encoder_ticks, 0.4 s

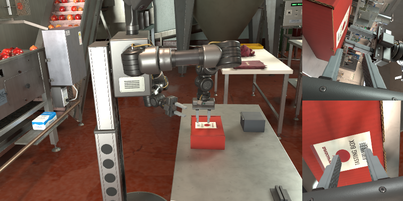R joints 95 8 -116 118 -63 -9 116, 395 -67 104, 1 6 -100, -99 15 0, 44. L joints 24 34 -115 130 63 -12 -82, 306 23 122, 68 -73 -9, 10 -2 99, 37. Torso joints 804. Base. Camera 148 -1401 705, -1 94 -34, 100 0 -4
3127,2143,734,3396,1335,1948,3365,44,2316,2439,741,3524,2764,1909,1110,37,804,0,0,2048

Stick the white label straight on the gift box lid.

3193,2333,763,3578,1366,1933,3340,92,2455,2624,654,3553,2633,2024,1273,96,805,0,0,2048
